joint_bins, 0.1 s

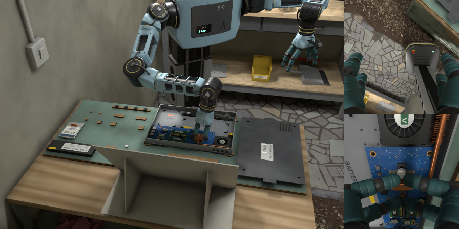R joints 53 39 -62 93 61 -102 80, 488 -214 47, -8 -12 -99, 83 -56 0, 2, tips 19 -9 109, 19 9 109, -19 7 109, -19 -7 109. L joints 96 71 -86 121 -84 97 -39, 415 269 218, 0 0 -100, 0 -100 0, 112, tips 19 66 131, 19 -66 131, -19 -66 131, -19 66 131. Torso joints 738. Base. Camera 1407 -665 925, -75 27 -60, 36 93 -3

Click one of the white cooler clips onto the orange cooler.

127 129 128 128 128 130 127 0 128 129 128 128 128 128 128 128 128 128 128 128 128 128 128 128 128 128 128 255 128 128 128 128 128 128 128 128 128 128 128 128 128 128 128 128
